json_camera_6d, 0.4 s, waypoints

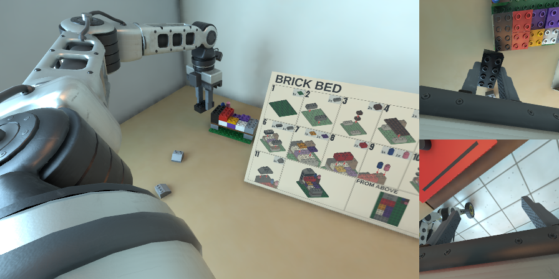R 583 424 -59, 0 76 65, 58 53 -62, 110. L -18 -120 685, 0 76 64, 70 46 -54, 30. Base. Head 54 40. Camera 468, 0 -76 -65
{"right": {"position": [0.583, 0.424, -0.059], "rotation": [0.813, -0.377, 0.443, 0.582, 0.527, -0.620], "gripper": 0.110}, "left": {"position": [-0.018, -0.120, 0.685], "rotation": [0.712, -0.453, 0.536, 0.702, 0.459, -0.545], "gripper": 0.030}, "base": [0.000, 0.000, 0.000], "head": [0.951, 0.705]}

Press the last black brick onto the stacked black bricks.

{"right": {"position": [0.583, 0.424, -0.059], "rotation": [0.813, -0.377, 0.443, 0.582, 0.527, -0.619], "gripper": 0.110}, "left": {"position": [0.031, -0.134, 0.714], "rotation": [0.461, -0.575, 0.676, 0.888, 0.299, -0.351], "gripper": 0.020}, "base": [0.000, 0.000, 0.000], "head": [0.950, 0.705]}
